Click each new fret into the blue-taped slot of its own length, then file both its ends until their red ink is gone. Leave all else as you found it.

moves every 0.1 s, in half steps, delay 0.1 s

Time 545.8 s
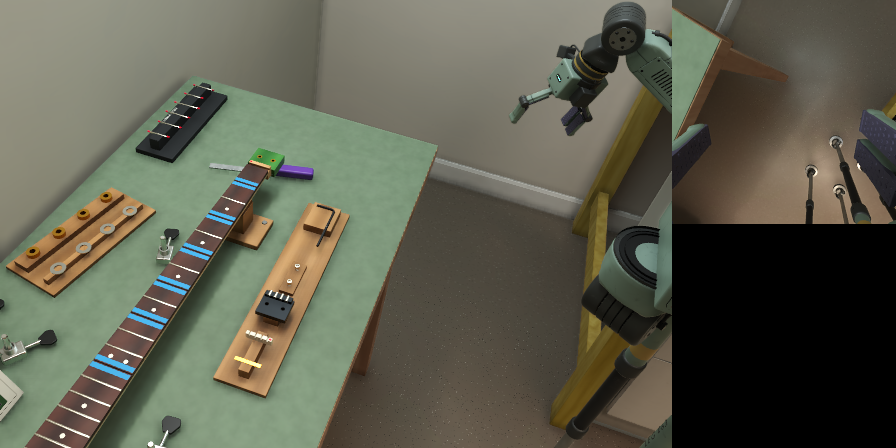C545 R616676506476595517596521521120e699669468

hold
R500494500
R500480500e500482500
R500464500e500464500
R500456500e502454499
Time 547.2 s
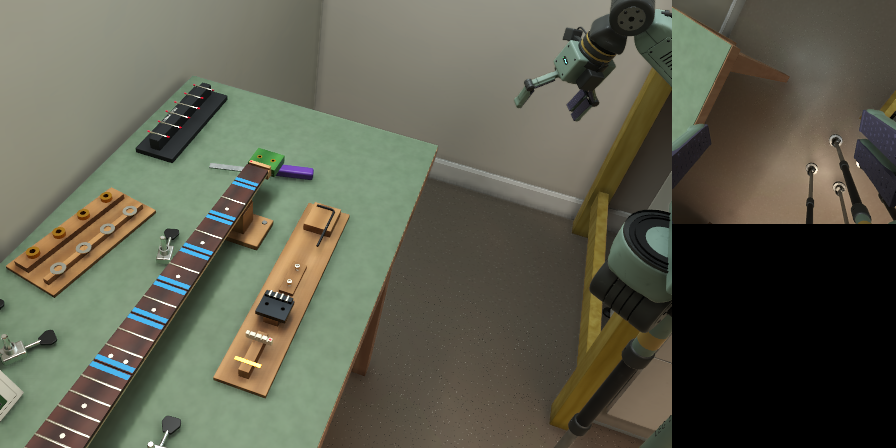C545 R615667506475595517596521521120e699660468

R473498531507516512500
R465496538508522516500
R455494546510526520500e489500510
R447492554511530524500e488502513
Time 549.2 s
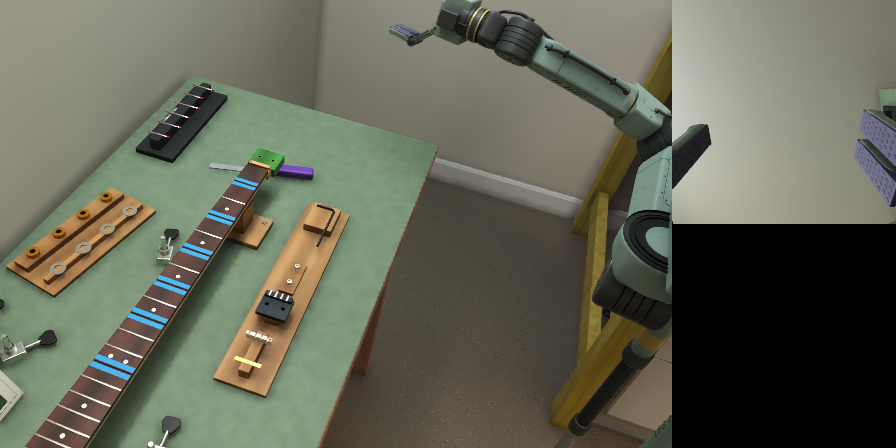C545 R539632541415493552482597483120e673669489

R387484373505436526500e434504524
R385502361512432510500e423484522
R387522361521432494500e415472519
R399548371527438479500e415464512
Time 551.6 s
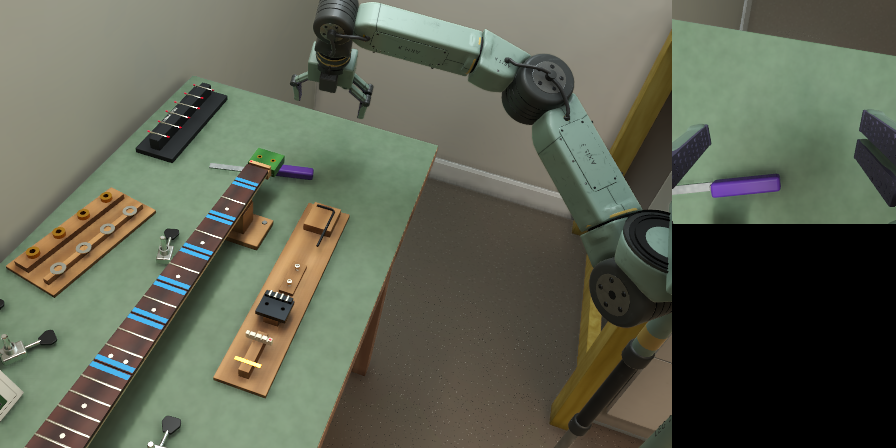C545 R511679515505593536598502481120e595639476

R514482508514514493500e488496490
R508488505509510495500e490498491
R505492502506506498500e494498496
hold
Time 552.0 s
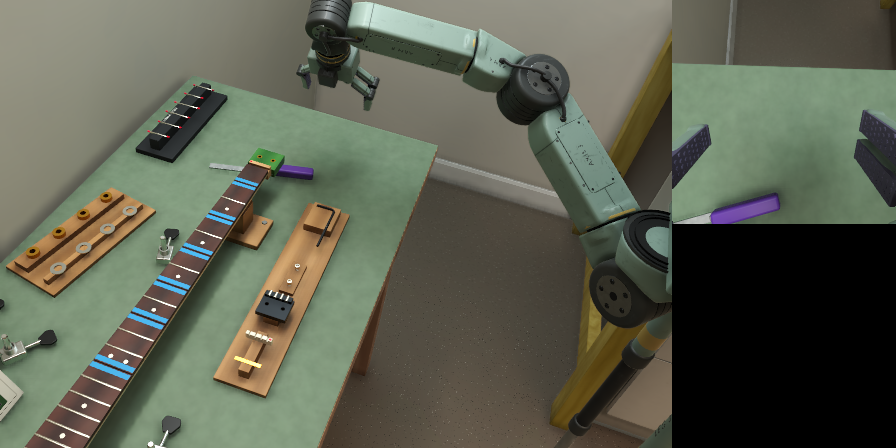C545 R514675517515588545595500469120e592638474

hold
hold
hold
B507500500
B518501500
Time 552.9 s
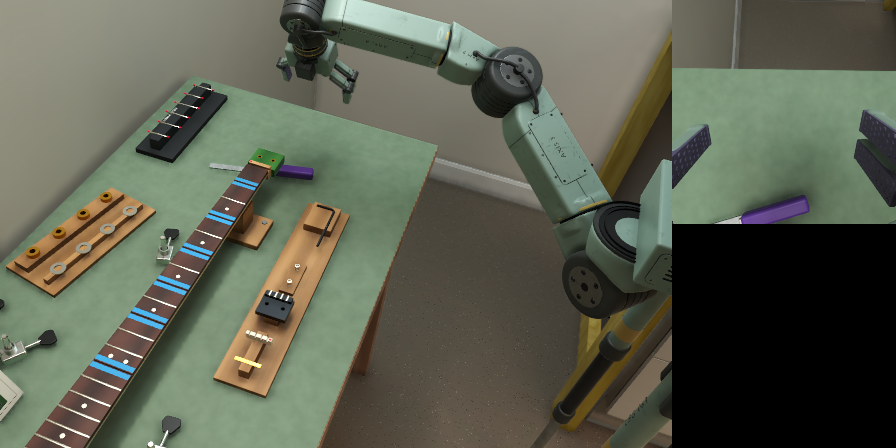C545 R498674523515588545595500468120e576638480

B566503501
B566502500
B565502500
B559502500
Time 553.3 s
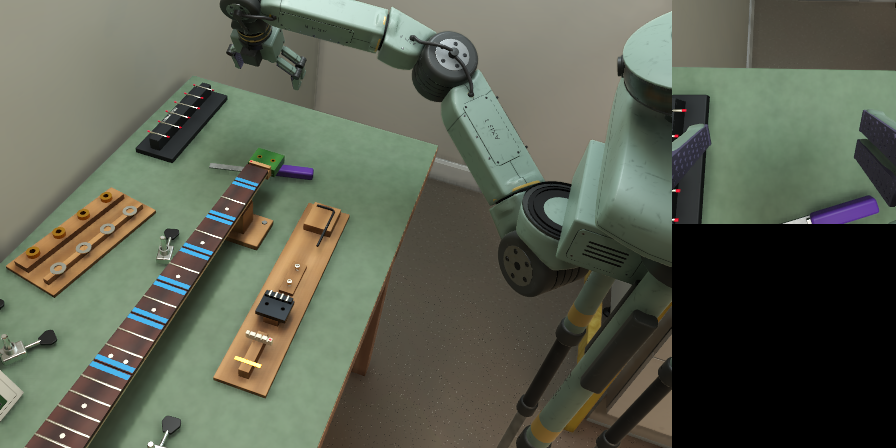C545 R475674531515588545595500468120e557638487

B551502501
B543502501
B530501500
B518501500
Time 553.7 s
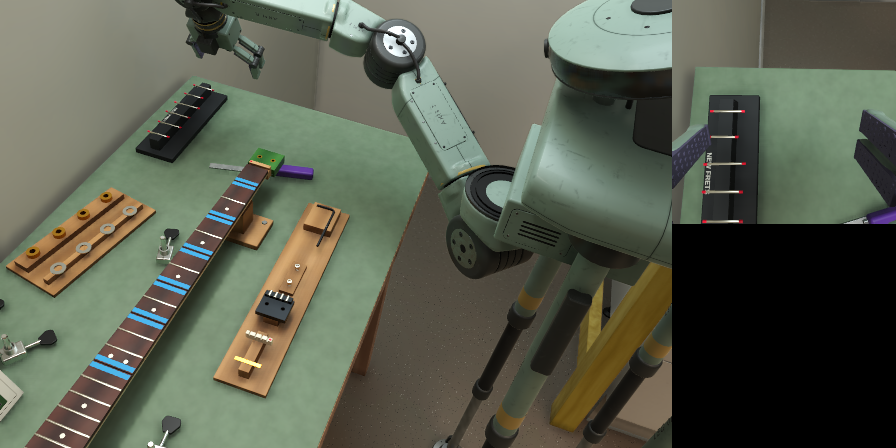C545 R454675538515588545595500468120e533638495

hold
hold
hold
hold
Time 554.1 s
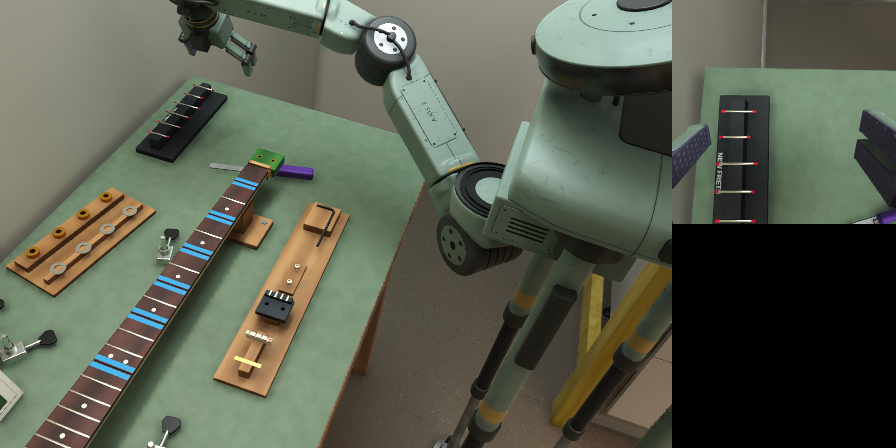C545 R453674538515588545595500468120e531638495

hold
hold
hold
R488510502500500500460
R475522507500500500460
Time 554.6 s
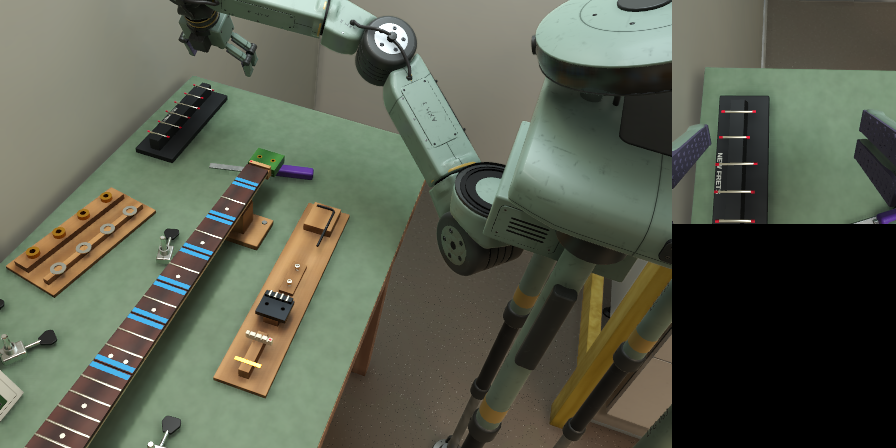C545 R453674538515588545595500468120e531638495

R459538511500500500460
R447550513500500500460
R439556514500500500460
R439554514502500499460
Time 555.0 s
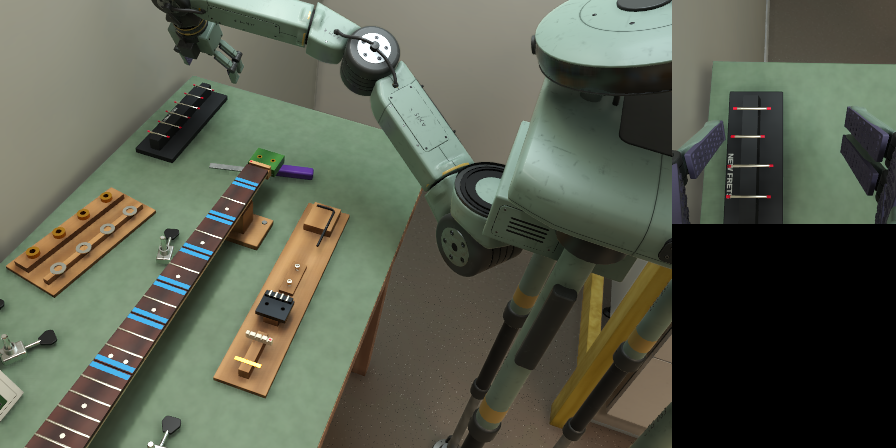C545 R446681540515588545595500468097e523644493

R451544512
R467530508
R482514504
R492504501
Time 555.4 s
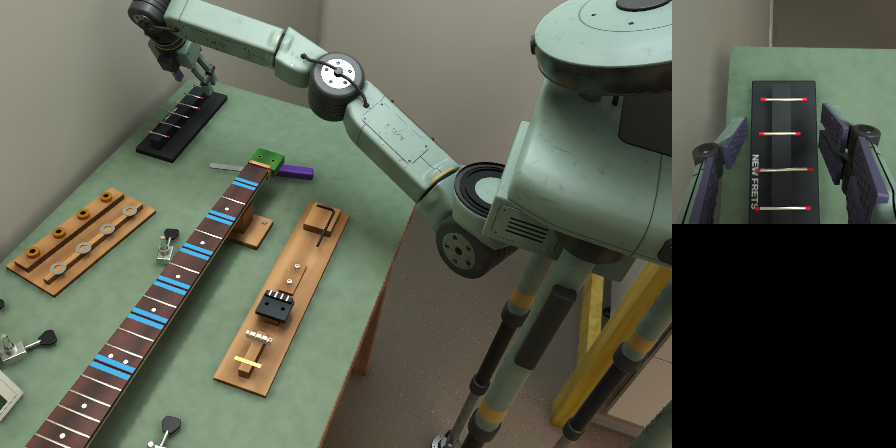C545 R436690543516588545595499468060e510653486

hold
hold
R502508499
R502518499
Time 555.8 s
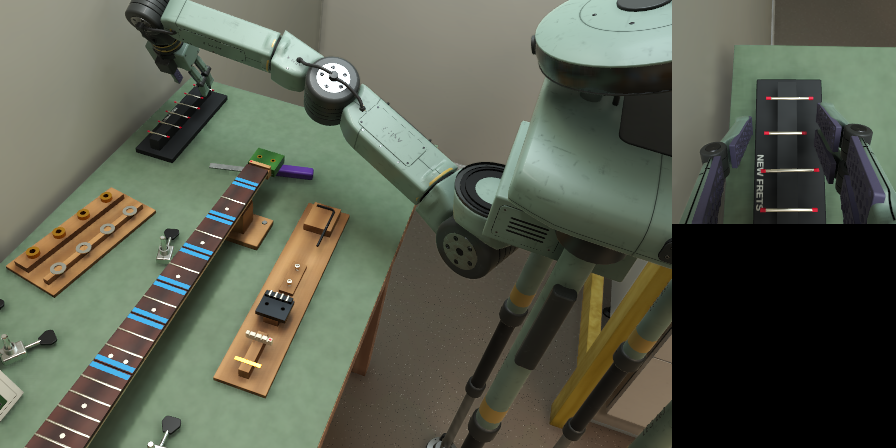C545 R435691543515588546595500468057e510653485

R503522501498498501497
R500520500
R500514500500500500497
R500512500
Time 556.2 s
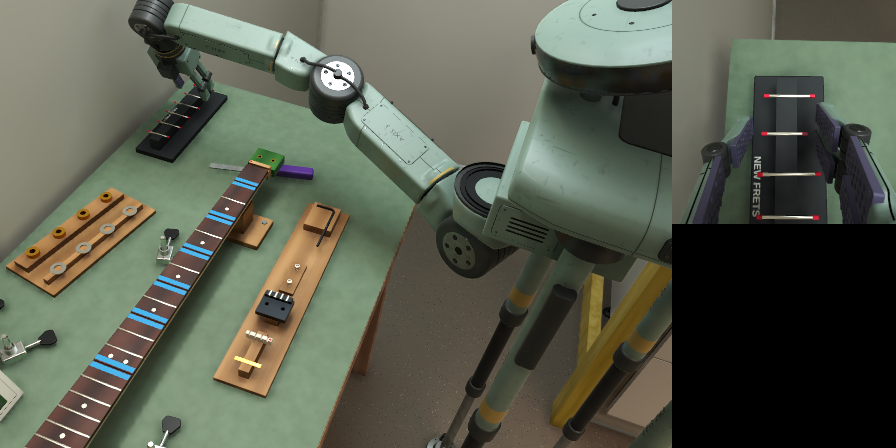C545 R435695543515588545595500469054e511654487

R500508500
R500506500500500500489
hold
hold
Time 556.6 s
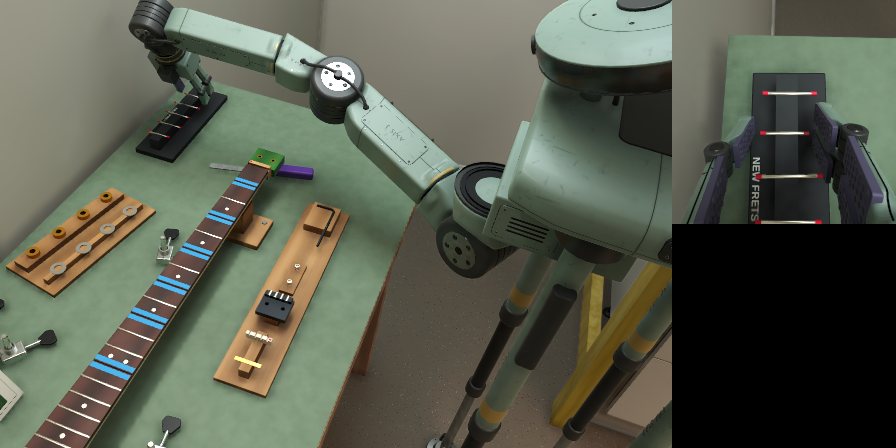C545 R435697543515588546595500469051e511655488

hold
R500498500
R500482500500496500500
R500464500500488500500
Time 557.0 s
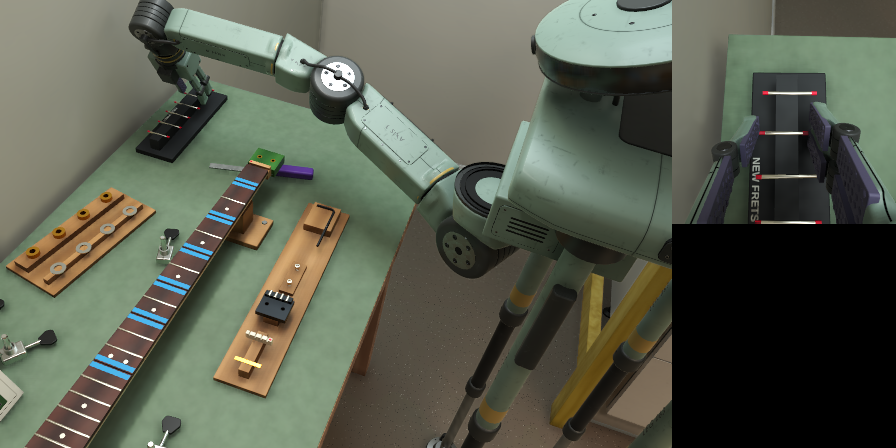C545 R435697543515588546595500469045e511655488

R503446497500468500500
R507436489498448501500
R518438472498436501500e599450555
R525446452500432500500e606474563
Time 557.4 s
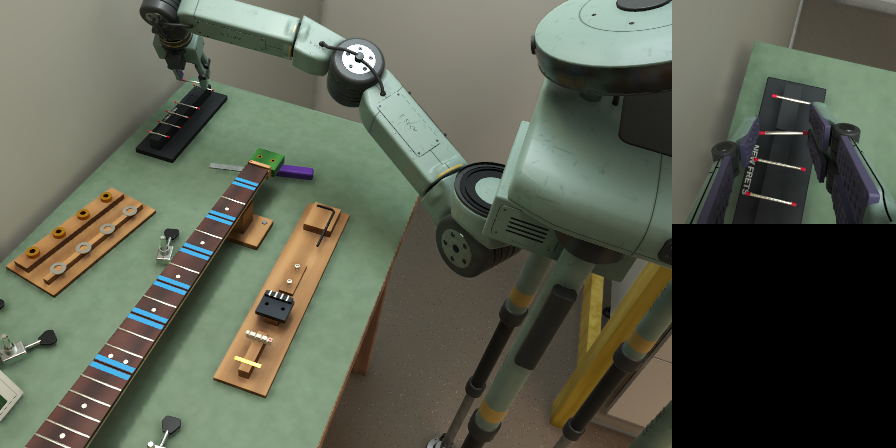C545 R436685541502588548600500495045e519648492

R531452444500430500500e604494562
R534454441498430501500e593512555
R536458440498430501500e585516546
R537464438499430498500
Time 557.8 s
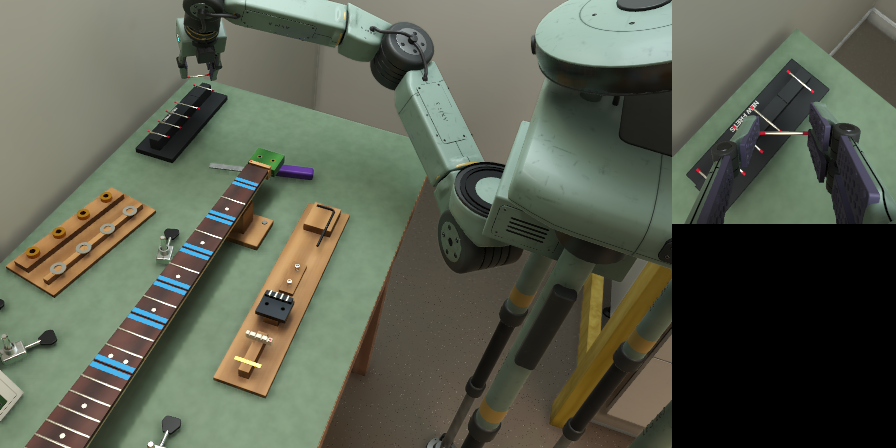C545 R442675529479587543590500544045e540645504

R537474433499430498500
R540484428497430499500
R540494428497430499500
R540500430497430499500
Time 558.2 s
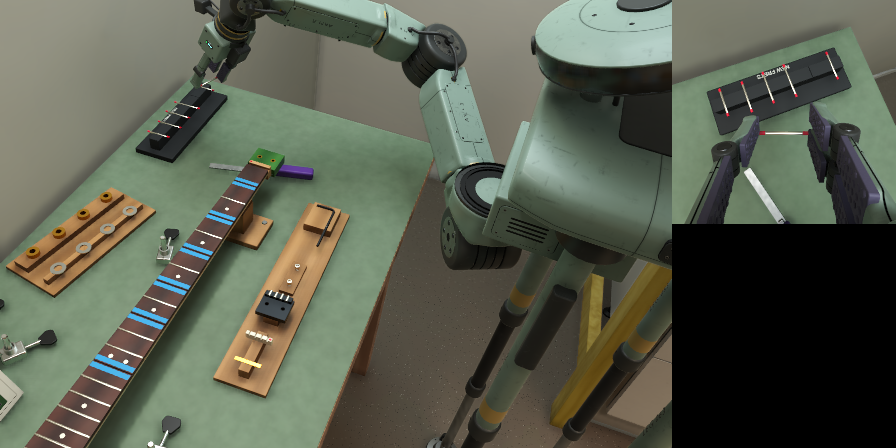C545 R451670513459587526553499585045e560648512

R539502432497428499500
R536502436497428499500
R535502438497428499500
R534504441497428499500e517538513
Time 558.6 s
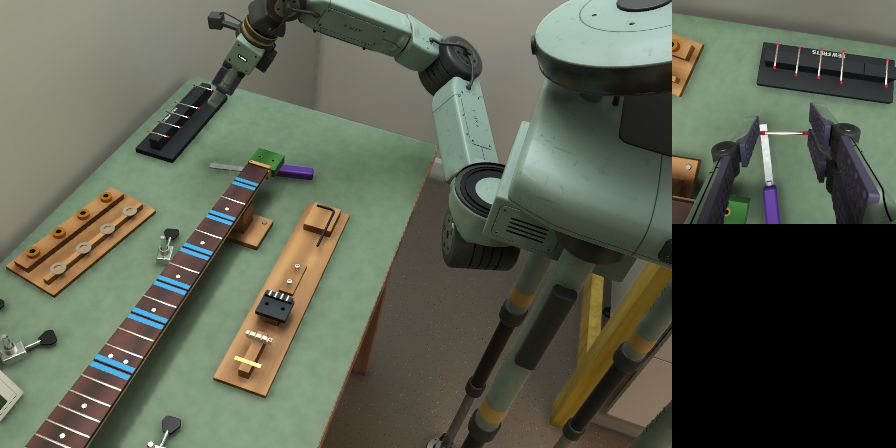C545 R459670500452587503505499600045e567657516

R534504441497430499500e508536510
R534502441499430498500
R534502441499428498500
R534502443499428498500
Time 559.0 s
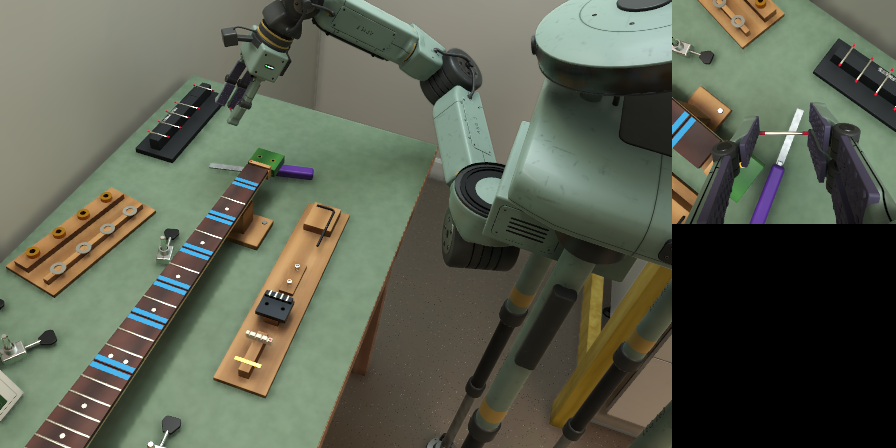C545 R466670488456588480457499590045e568664517

R536502442497430499500
R534502443497430499500
R534500443499430498500e470512498
R532502448499434498500e477490496
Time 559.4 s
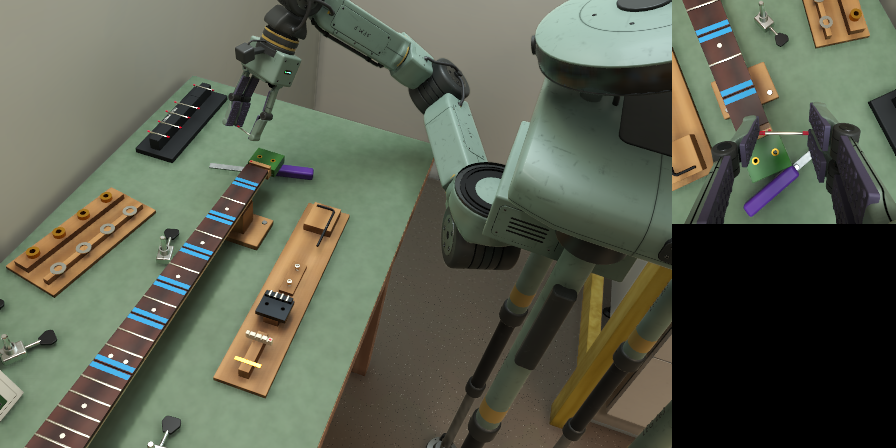C545 R473670477469588463422499563045e564669518

R525504459499448498500e490478495
R518508472499462498500e496476495
R509506488499480498500e501486497
hold
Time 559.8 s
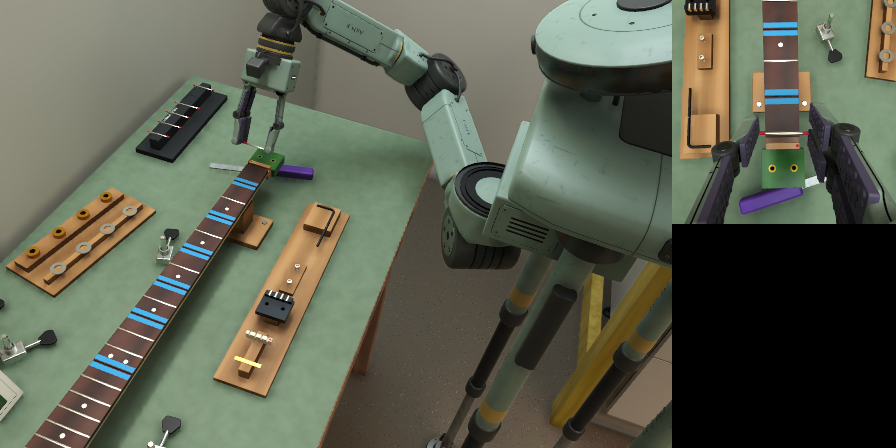C545 R478671470484588455406499533045e562665517

hold
hold
R496508489
R492518477
R486528462
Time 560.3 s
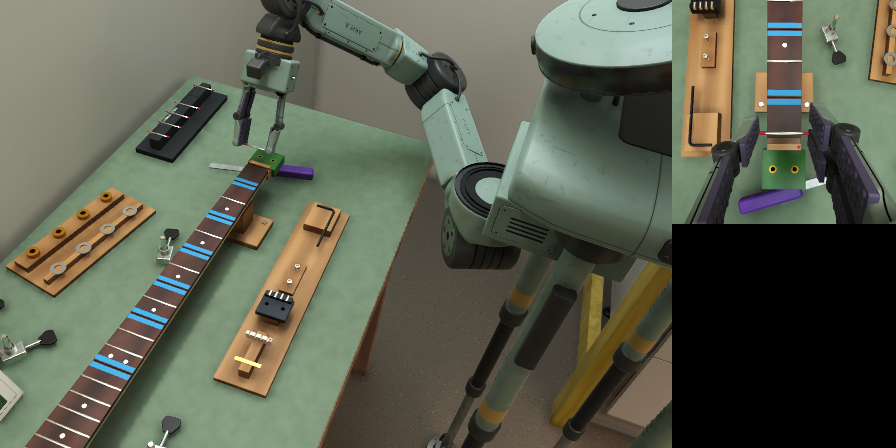C545 R477672468484588455405500533045e561665517

R484534457
R485530459
R489522470
R494512483
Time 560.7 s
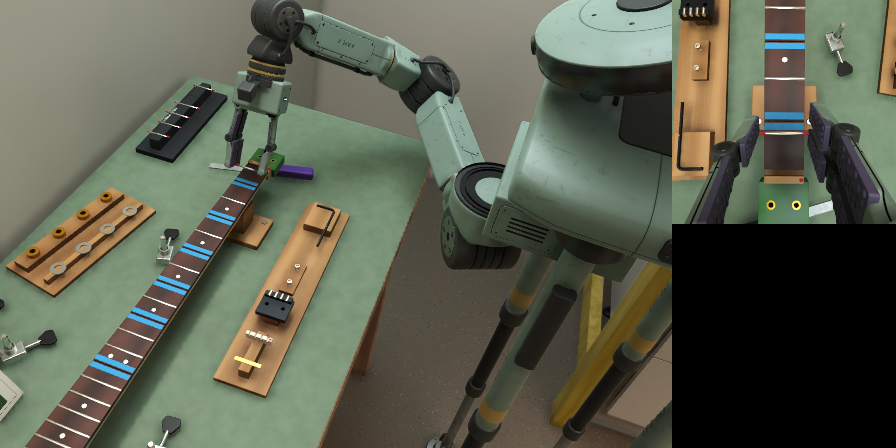C545 R475678461484588455405500533045e558667517

hold
hold
hold
R500504500
R500510500
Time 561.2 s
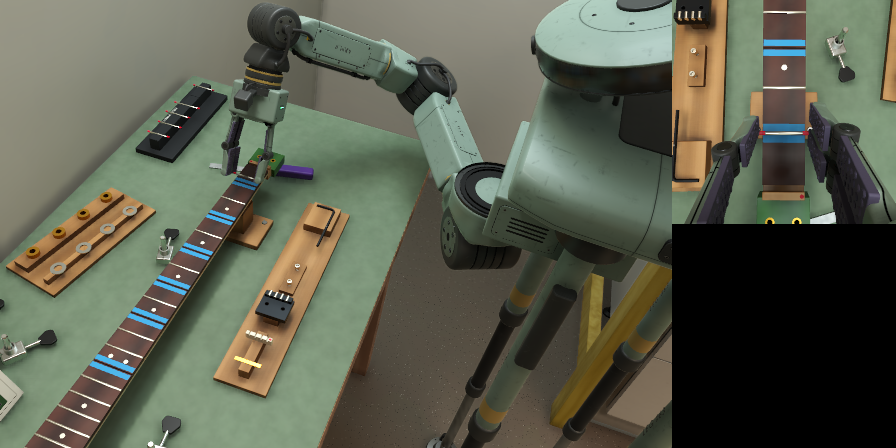C545 R474679459484588455406500533045e557668517

R500516500
R500518500
R500516500
R500512500
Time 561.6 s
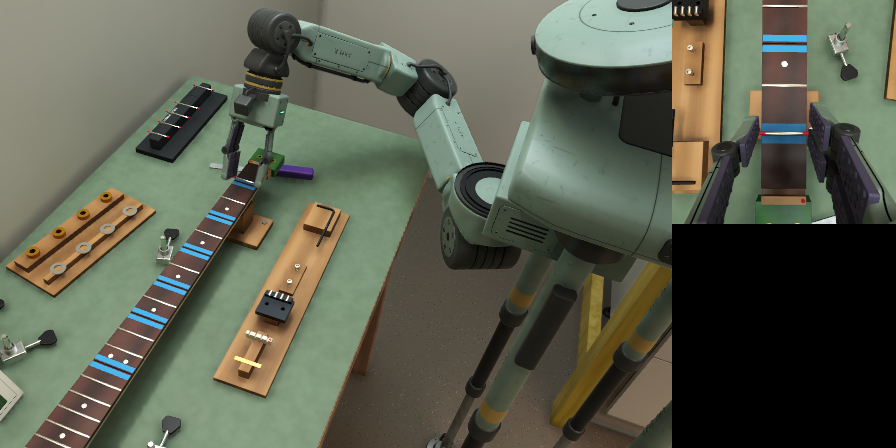C545 R474683459484588455406500533045e558670517

R500508500
hold
hold
R500504500500500500509
hold
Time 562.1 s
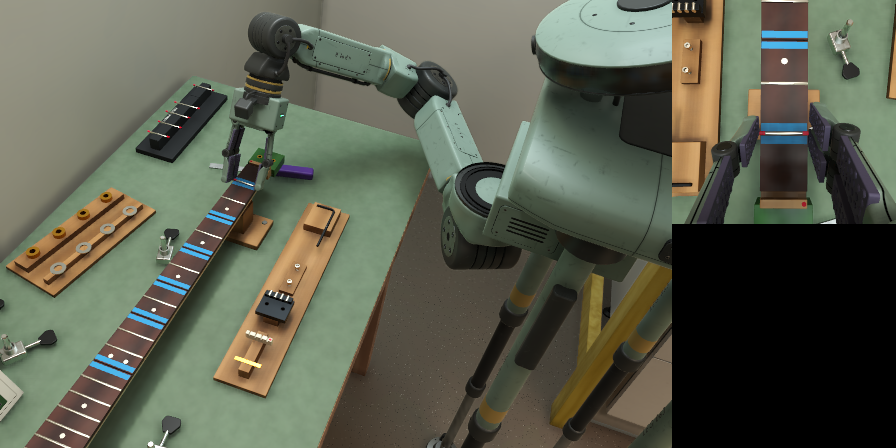C545 R474683459484588455406500533045e558670517

hold
hold
R500490500500502500500
R500474500500508500500
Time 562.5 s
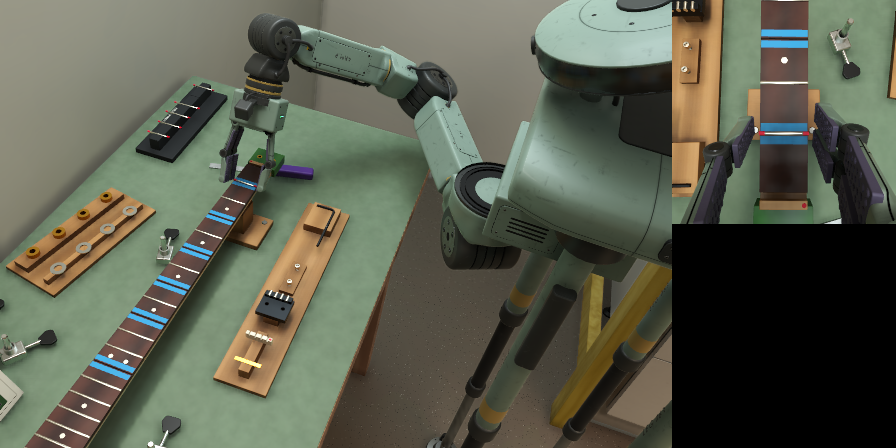C545 R474684459484588455406500533054e558671517

R498458501500522500500
R495448504500544500500
R485452512500560500500
R471468526500566500500
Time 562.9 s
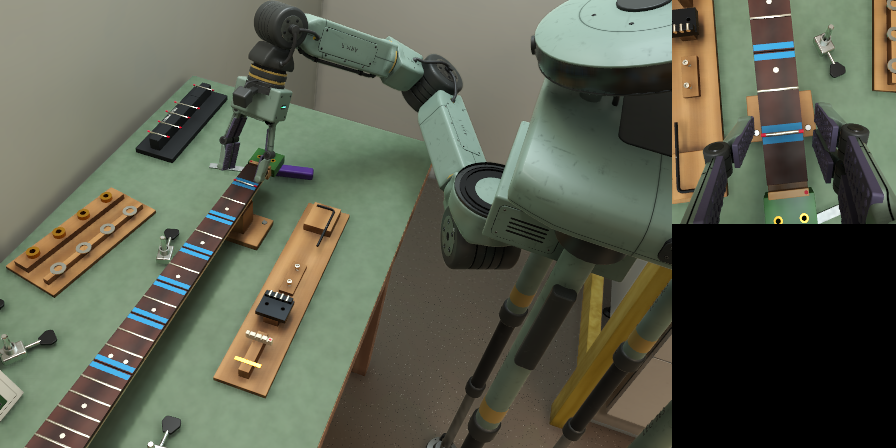C545 R473676459477588458412500548054e561664517

R456484537500568500500
R450494544500572500500
R450498544500570500500
R451500546500570500500
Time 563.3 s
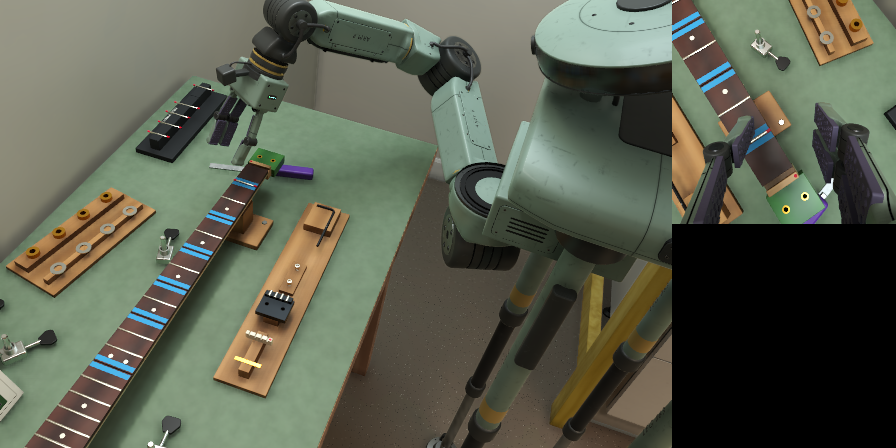C545 R466672466461588474444500583054e566653515

R451500546501568502500e481474488
R451500546501570502500e462498495
R451502546501572502500e447506494
R453502545500570500500e443500489
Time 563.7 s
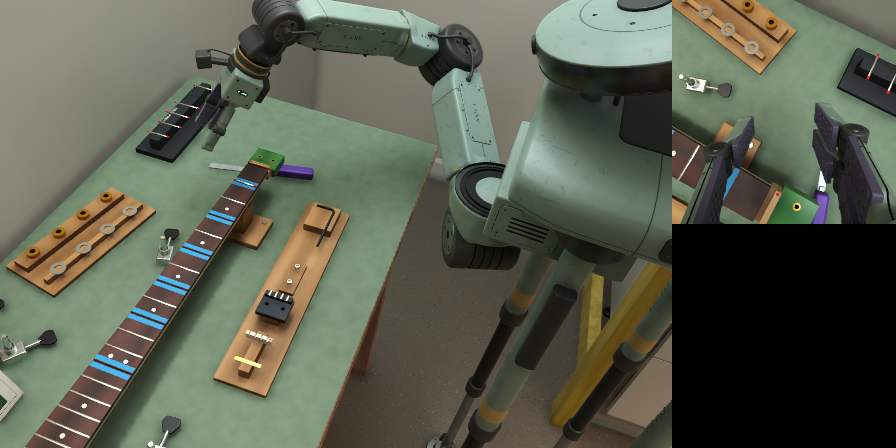C545 R455672475453588496491500600054e563647512

R452502543500570500507e437496485
R451504546500572500500e427502482
R451508546503572501500e426494474
R451510546502570499500e430484466
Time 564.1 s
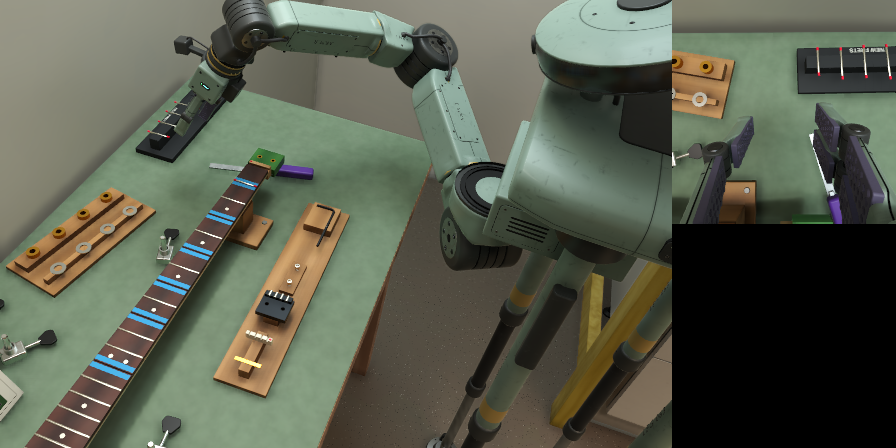C545 R446672484456588518540501592058e550647509

R453514545502570499500
R454520542502570499500
R456526542503570501500
R459532539503570501500
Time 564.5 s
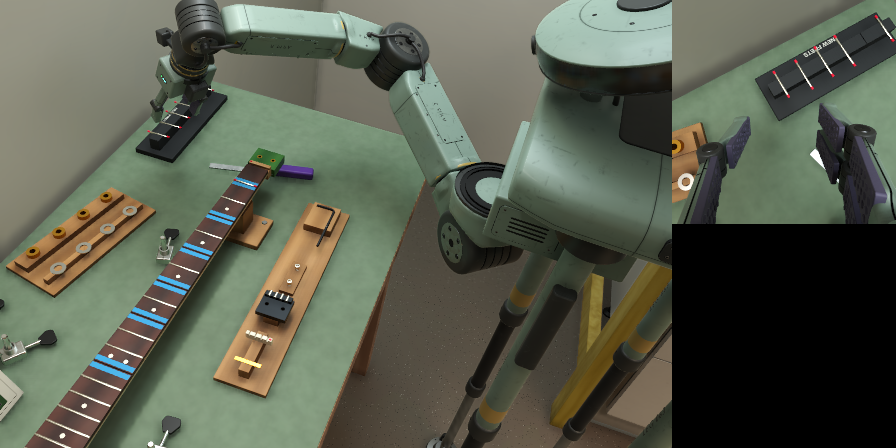C545 R436675494471588537579500561061e535644501

R461536538502570499500
R460538536500570500500
R463542533500568500500
R471548526500568500500
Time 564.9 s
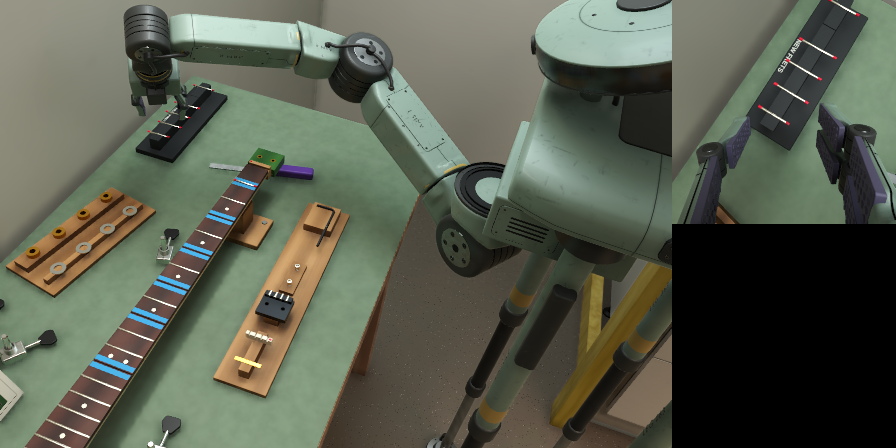C545 R426682503495588547599500510061e514647487

R480546516502558499500
R492542507502546499500
R498526501502528499500
R500512500
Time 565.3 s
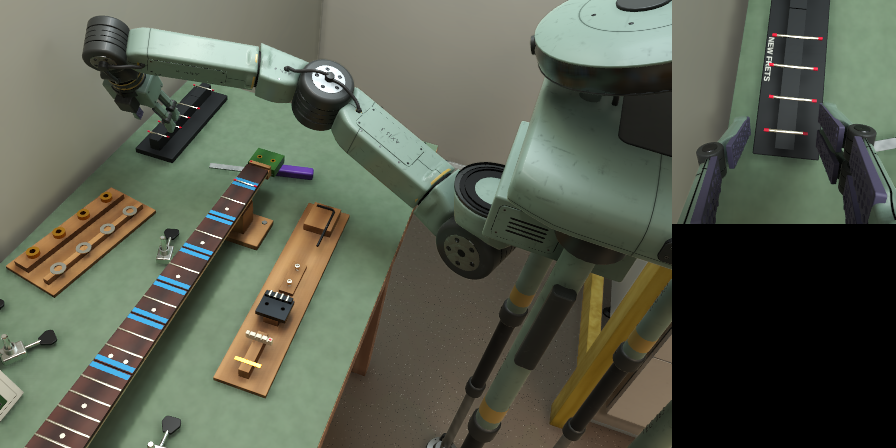C545 R423691506514588545596500472061e503654477

hold
R500502500
hold
R502506499500500500497
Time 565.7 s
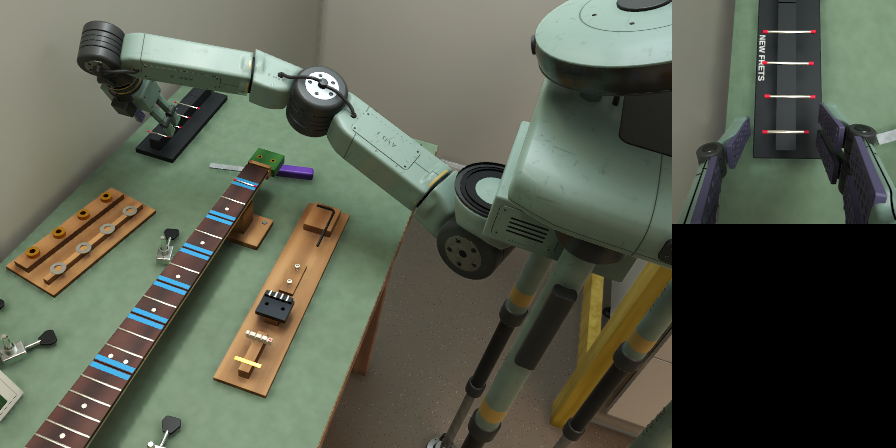C545 R423692506515588545595500469061e503654477

R504516501500500500497
R505522502
R503522501
R500516500
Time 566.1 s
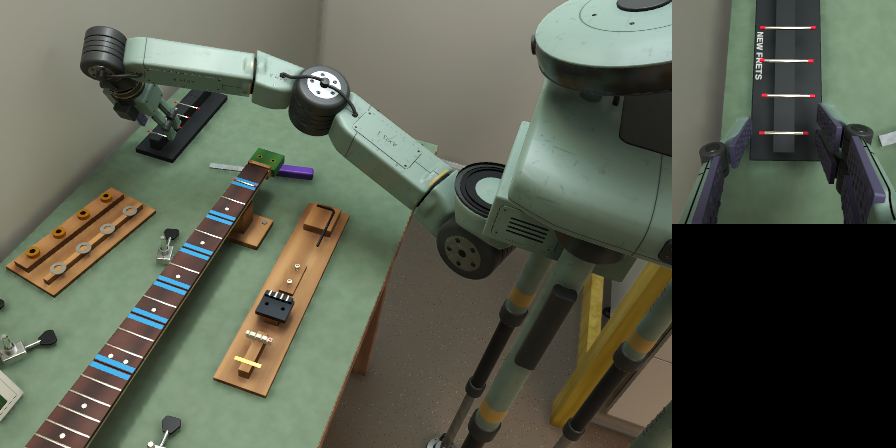C545 R424695506515588546595500470058e504655479

R500510500
R500506500500500500488
hold
hold
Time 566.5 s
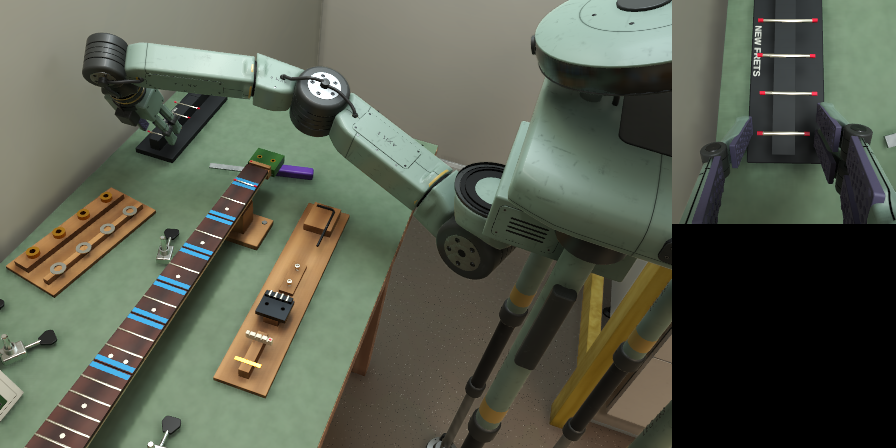C545 R424697506515588545595500470051e504656480

hold
R500490500500498500500
R500474500500494500500
R499454498500480500500
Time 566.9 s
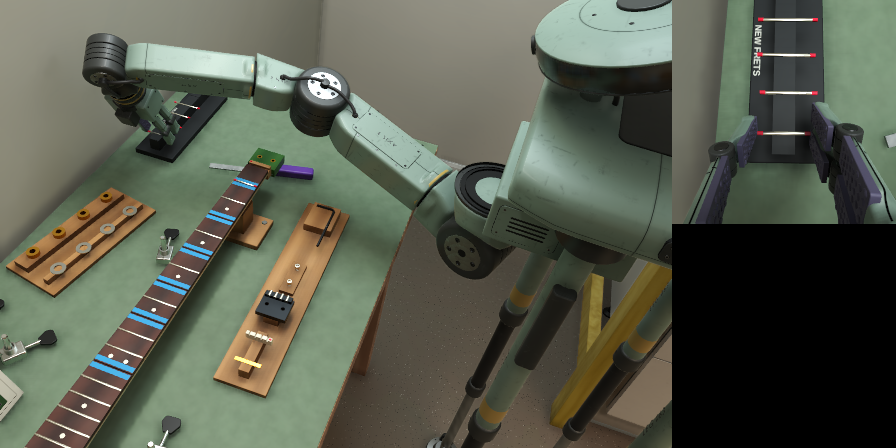C545 R424697506515588546595500470048e504656480

R502440495500458500500
R511436483498440501500
R521438465498432501500
R529446451500432500500
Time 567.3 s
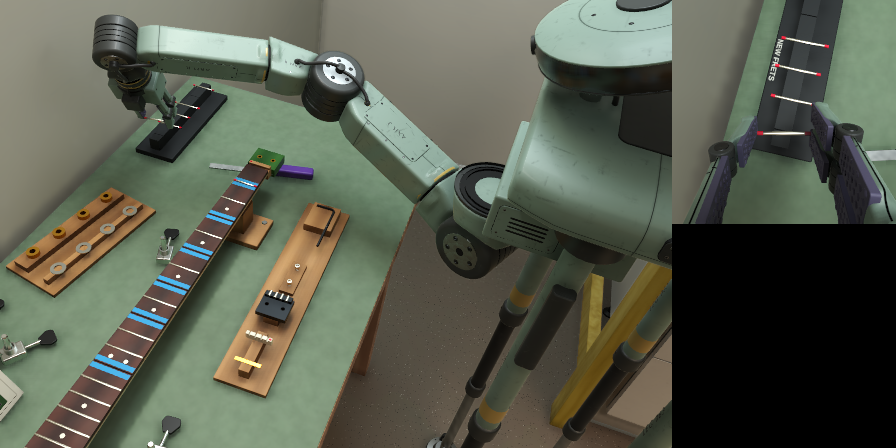C545 R425684504499588547600500502048e516646488

R531450444500430500500
R534454441498430501500
R536456440497430499500e561502546
R537464438499430498500e554516544
